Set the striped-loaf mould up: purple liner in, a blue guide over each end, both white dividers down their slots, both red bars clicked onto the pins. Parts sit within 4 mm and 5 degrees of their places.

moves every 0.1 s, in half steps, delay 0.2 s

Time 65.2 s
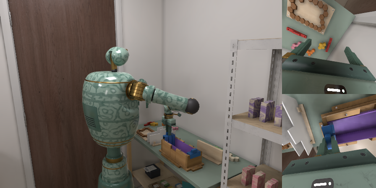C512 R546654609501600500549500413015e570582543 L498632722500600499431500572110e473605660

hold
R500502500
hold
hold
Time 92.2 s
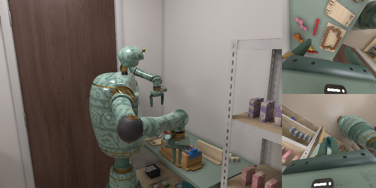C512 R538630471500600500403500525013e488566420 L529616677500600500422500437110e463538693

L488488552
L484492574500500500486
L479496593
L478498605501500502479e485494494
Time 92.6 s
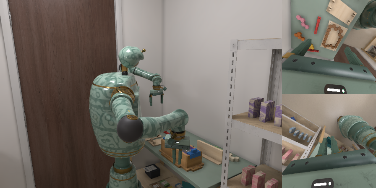C512 R538630471500600500403500525013e488566420 L528614685500600500422500437110e459535691

L477498610e493502498
L476500611501500502477e501504502
L476500611e509508505
L477504610503500500494e515516508
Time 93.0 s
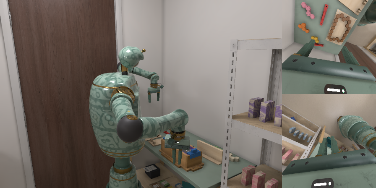C512 R538630471500600500403500525013e488566420 L523613705500600499422499438089e458534690

L478524602
L479550593501500502497
L485576575
L489594556
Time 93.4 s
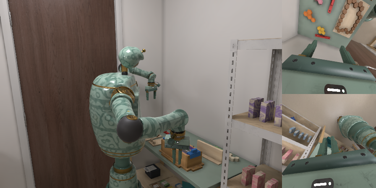C512 R538630471500600500403500525013e488566420 L518615729499600500422500438075e461538692

L492604538
L495610525
L496614517
L498612510502500499497
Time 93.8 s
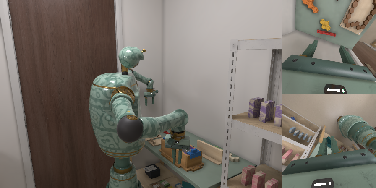C512 R538630471500600500403500525013e488566420 L515634743499600500422499438072e470550696

L498602504
L500588500
L502564499
L499542498
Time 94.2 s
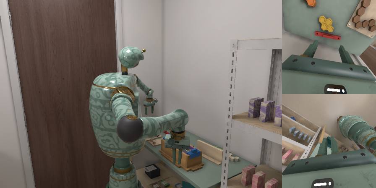C512 R538630471500600500403500525013e488566420 L514658746499600500422499438069e480564696

L499520498
L500506500
hold
hold
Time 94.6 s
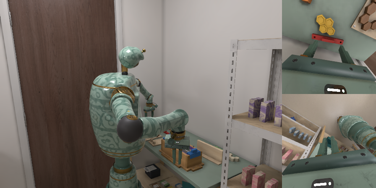C512 R538630471500600500403500525013e488566420 L514668746499600500422500438069e484572695

L500510500
L501522502
L501536502500498500500
L501544502
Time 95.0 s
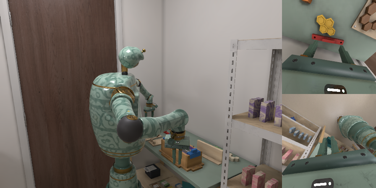C512 R538630471500600500403500525013e488566420 L515670746499600500422500438069e486574694

L500540503
L500528503
L500514500
L500506500
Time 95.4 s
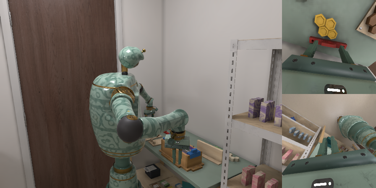C512 R538630471500600500403500525013e488566420 L515678746499600500422500437069e490585691

hold
hold
L500500500500500500468
hold
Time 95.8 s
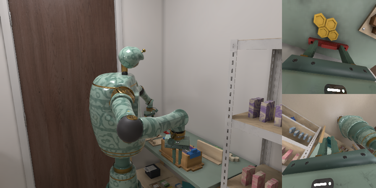C512 R538630471500600500403500525013e488566420 L515680746499600500422500437069e491586690

hold
hold
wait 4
L499498498
L499486498
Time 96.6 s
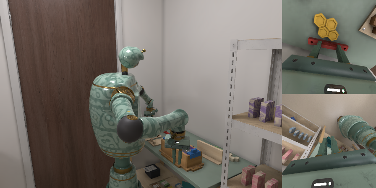C512 R538630471500600500403500525013e488566420 L515680747500600501422500437049e491586690

L500468500
L500446500
L502426496
L504408486
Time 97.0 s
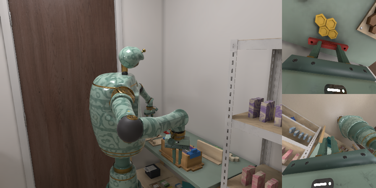C512 R538630471500600500403500525013e488566420 L515673747499600501422500437049e487578693

L507398474
L511402454499502498500
L517416436
L522442417500502500500e455450496
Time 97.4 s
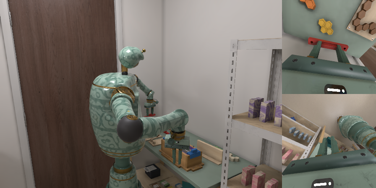C512 R538630471500600500403500525013e488566420 L516653741500600501422501437049e475558696

L526466403498502501500e468470496
L528484396497504500500
L529494392
L529500392498502501500
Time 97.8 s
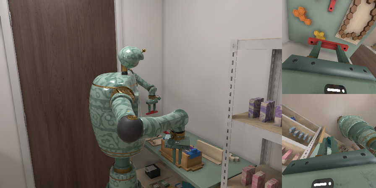C512 R538630471500600500403500525013e488566420 L522644721500600501421501439049e468549695

L528500393498504501500
L529500392
L528498393499504498500
L528498393
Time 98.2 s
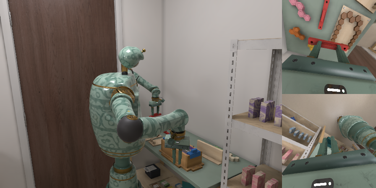C512 R538630471500600500403500525013e488566420 L528644700500600501419500441049e468548695

L528498393500504500500
L528500393
L529500395498504501500
L528498396
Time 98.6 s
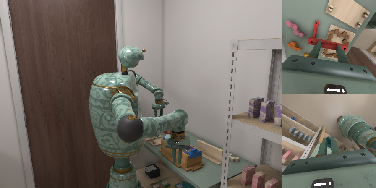C512 R538630471500600500403500525013e488566420 L534644676500600501418501443049e474553696

L528498396499504498500
L528498393
L529498395500504500500e577564477
L529498395e585560468
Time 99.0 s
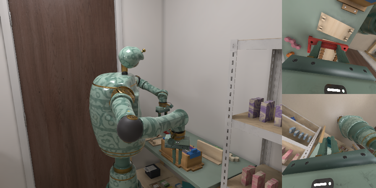C512 R538630471500600500403500525013e488566420 L541644650500600501417500445049e489570695

L529498395500504500500e585562458
L526500394499504498500e584558448
L528498396499504498500
L528500396
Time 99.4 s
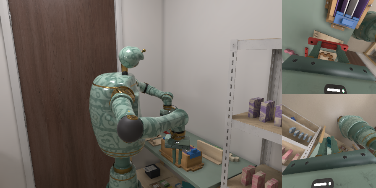C512 R538630471500600500403500525013e488566420 L547644629499600501415500447049e503580688

L526506397500504500500
L522512408
L519518426e552512441
L513524453499502498500e534500463
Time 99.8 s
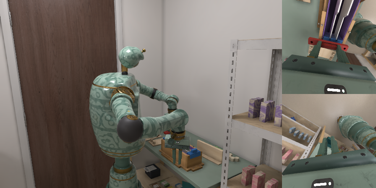C512 R538630471500600500403500525013e488566420 L553645606499600501414500449049e522590673

L505524478e519496482
L502514493
hold
hold
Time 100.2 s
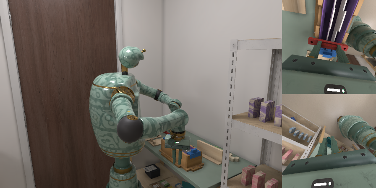C512 R538630471500600500403500525013e488566420 L556650597500600501413500450049e530591664

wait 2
L498500501
L497502500
L496504498
L495506497
L495506497
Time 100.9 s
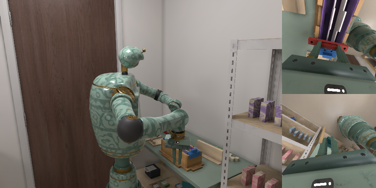C512 R538630471500600500403500525013e488566420 L556650597500600500413500450049e530591664

L495506497
L496506498497500500500
L497506500
L498508501500500500500
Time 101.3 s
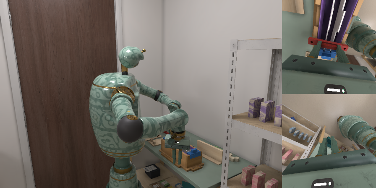C512 R538630471500600500403500525013e488566420 L555652597500600500413500450049e530592664

L500510500
L500510500
L500510500
L500510500
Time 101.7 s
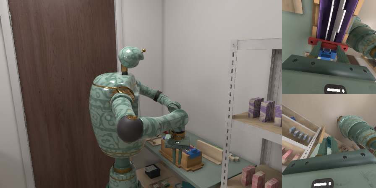C512 R538630471500600500403500525013e488566420 L555654597500600500413500450049e529594664

L500512500
L500512500
L497510500
L497514500
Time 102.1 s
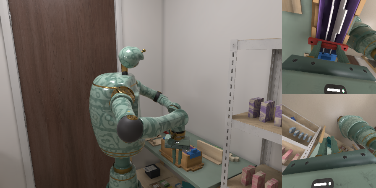C512 R538630471500600500403500525013e488566420 L555656597500600500413500450049e529594663

L498520501
L497522500
L497526500
L497532500
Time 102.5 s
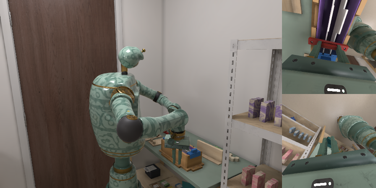C512 R538630471500600500403500525013e488566420 L555657597500600500413500450049e529595663

L500500500
hold
hold
hold
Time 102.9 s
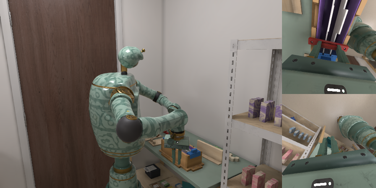C512 R538630471500600500403500525013e488566420 L555657597501600500413500450049e529595663

hold
hold
L497498500
L497494500
